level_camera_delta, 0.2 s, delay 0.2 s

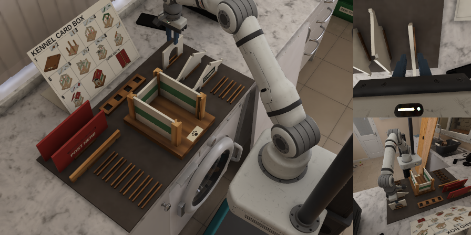R -13 1073 1177, 0 100 -1, -80 0 60, 24. Base. Camera 1213, 0 81 59, 100 0 0

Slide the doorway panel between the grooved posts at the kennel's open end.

R501504503501500500500 B500500500
